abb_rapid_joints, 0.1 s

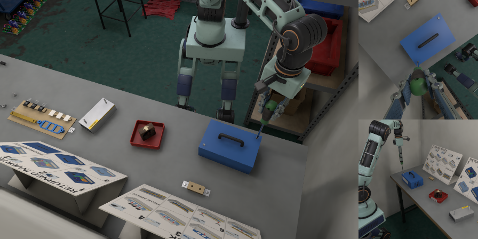R joints 3 32 44 75 -21 81 -107, 521 228 248, 0 1 -100, -55 -84 -1, 30. Torso joints 280. Base. Camera 976 63 875, -52 -14 -84, -18 98 -5
MoveAbsJ [3.3,31.8,44.0,75.0,-21.2,81.1,-107.3], vmax, fine, tool0;
g_MoveTo 30.4;
Set_torso [279.9];
Set_base [0.0,0.0,0.0];

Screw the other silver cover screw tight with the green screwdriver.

MoveAbsJ [-1.0,30.4,37.2,74.9,-18.0,80.1,-79.5], vmax, fine, tool0;
g_MoveTo 0.0;
Set_base [-0.2,-0.2,0.0];
